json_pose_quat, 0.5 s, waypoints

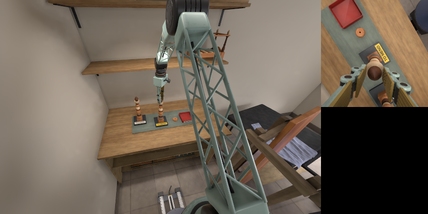R 909 -3 327, 0 0 -100, -76 65 0, 44. Base. Camera 63 191 934, 76 -17 -63, -22 -98 0
{"arm": {"position": [0.909, -0.003, 0.327], "rotation": [0.001, 0.419, -0.908, 0.002], "gripper": 0.044}, "base": [0.000, 0.000, 0.000]}

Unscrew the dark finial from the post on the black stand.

{"arm": {"position": [0.909, -0.003, 0.328], "rotation": [0.002, 0.109, -0.994, 0.001], "gripper": 0.029}}
